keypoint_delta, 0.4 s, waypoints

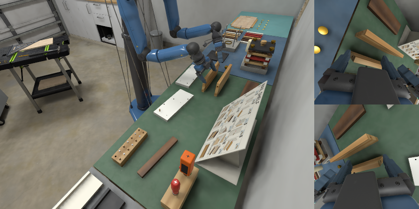R 291 625 882, 53 84 1, -68 44 -59, 94. L 412 624 1057, 18 85 -50, -30 -44 -85, 94. Base. Camera 1557, -5 70 71, 100 7 0

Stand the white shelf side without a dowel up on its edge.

R491487500499501500499500500 L496488509501500499501499500 B500500500
